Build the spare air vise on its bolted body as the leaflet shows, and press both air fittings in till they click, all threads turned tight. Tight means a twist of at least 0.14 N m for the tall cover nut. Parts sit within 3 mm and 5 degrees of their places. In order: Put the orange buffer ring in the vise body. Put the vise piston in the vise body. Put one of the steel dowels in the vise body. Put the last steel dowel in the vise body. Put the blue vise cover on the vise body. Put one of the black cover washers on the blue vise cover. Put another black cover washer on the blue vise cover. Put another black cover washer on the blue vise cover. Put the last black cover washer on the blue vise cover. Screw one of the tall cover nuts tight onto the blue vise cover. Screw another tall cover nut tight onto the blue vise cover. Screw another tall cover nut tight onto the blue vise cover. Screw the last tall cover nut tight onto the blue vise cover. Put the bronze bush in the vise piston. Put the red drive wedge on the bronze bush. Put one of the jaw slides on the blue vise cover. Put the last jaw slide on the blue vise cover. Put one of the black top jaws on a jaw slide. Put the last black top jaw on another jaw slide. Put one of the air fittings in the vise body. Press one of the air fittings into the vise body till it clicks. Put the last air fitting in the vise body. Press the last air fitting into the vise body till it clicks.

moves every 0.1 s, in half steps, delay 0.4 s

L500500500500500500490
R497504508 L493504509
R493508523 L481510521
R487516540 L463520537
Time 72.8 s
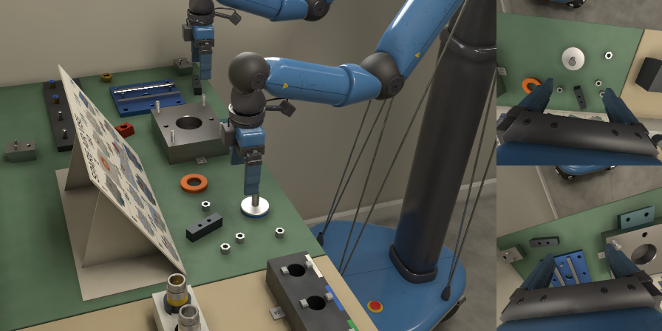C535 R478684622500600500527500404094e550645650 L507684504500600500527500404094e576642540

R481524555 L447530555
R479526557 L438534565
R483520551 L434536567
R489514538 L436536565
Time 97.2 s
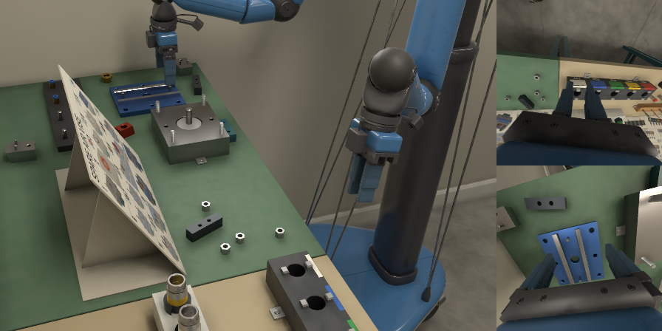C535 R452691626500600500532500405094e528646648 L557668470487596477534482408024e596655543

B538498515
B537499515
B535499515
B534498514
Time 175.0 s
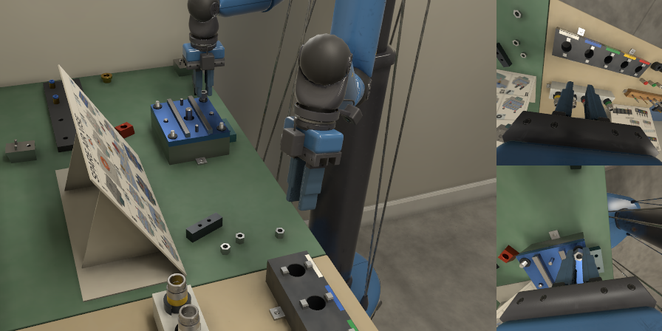C535 R481690601500600500598500520016e533634661 L529653446491596475548482414024e555640524

R500502500500614500500
R500502500500612500500
R500502500500612500500
R500502500498614500500
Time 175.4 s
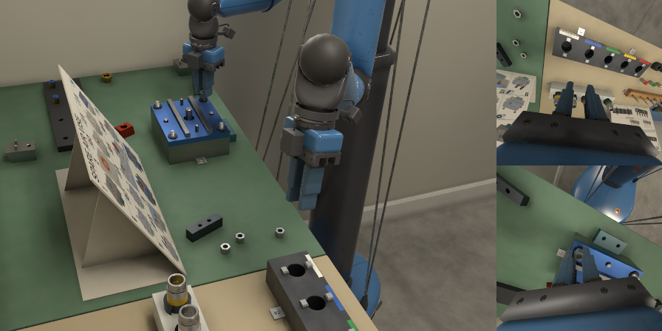C535 R481690601500600500578500438016e533634661 L528653446491596475548482414024e555640524

R500502500498614500500
R500500500500614500500
R500500500500614500500
R500500498498612500500
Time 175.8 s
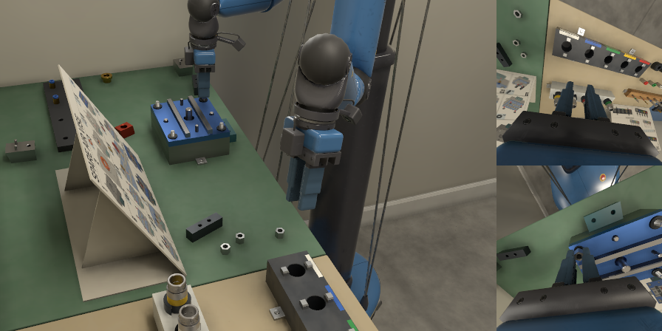C535 R481690601500600500504500400016e533634661 L528653446491596475548482414024e555640524

R500500498498612500500
R500500498498612500500
R500500498498612500500
R500500498500604500500
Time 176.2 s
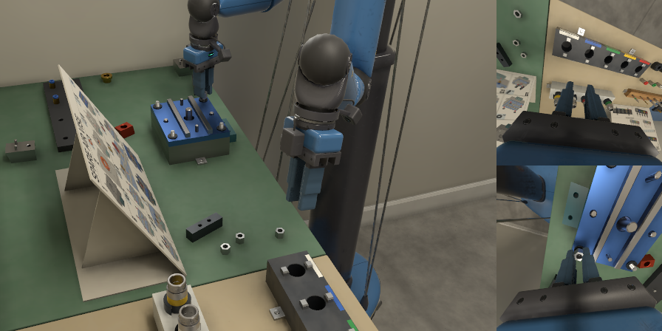C535 R481690601500600500426500432016e533634661 L528653446491596475548482414024e555640524

R500500498500564500500
R500500498498522500500
hold
hold
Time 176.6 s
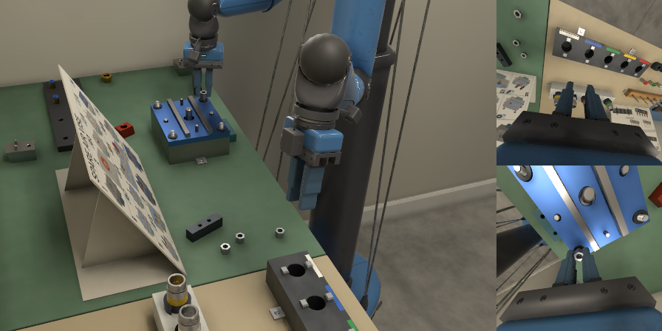C535 R481690601500600500401500511016e533634662 L528653446491596475548482414024e555640524

R500500498500500500511
hold
hold
hold
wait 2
